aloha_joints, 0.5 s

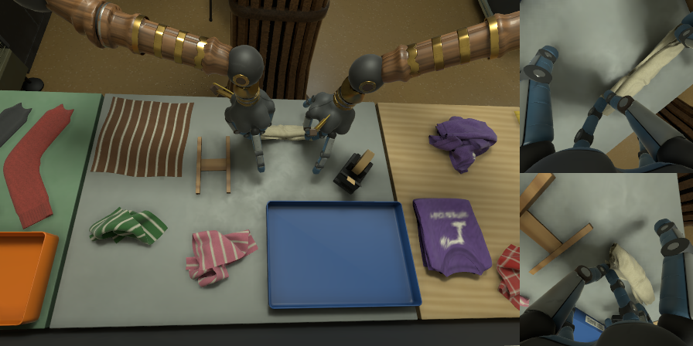R joints 50 63 -120 120 52 -75 -23, 465 -94 62, 0 11 -99, -22 97 10, 0, tips 0 -7 180, 116 0 177, 1 9 180, -116 0 177. L joints 34 87 -137 120 56 -40 -166, 460 90 56, 0 -21 -98, 7 -98 21, 0, tips 0 7 182, 116 0 177, 0 -11 180, -116 0 177. Torso joints 479. Base. Camera 890 -125 800, -37 7 -93, 1 100 7
[0.585, 1.522, -2.398, 2.094, 0.972, -0.706, -2.889, 0.00, 0.000, 0.007, 0.182, 0.116, 0.000, 0.177, 0.000, -0.011, 0.180, -0.116, 0.000, 0.177, 0.871, 1.100, -2.088, 2.088, 0.913, -1.306, -0.397, 0.00, 0.000, -0.007, 0.180, 0.116, 0.000, 0.177, 0.001, 0.009, 0.180, -0.116, 0.000, 0.177, 0.479, 0.000, 0.000, 0.000]

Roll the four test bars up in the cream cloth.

[0.567, 1.545, -2.393, 2.099, 1.004, -0.728, -2.886, 0.00, 0.000, -0.023, 0.162, 0.115, 0.000, 0.177, 0.000, 0.027, 0.151, -0.116, 0.000, 0.177, 0.886, 1.110, -2.075, 2.105, 0.926, -1.317, -0.387, 0.00, 0.000, 0.020, 0.161, 0.116, 0.000, 0.177, 0.000, -0.027, 0.152, -0.116, 0.000, 0.176, 0.479, 0.000, 0.000, 0.000]
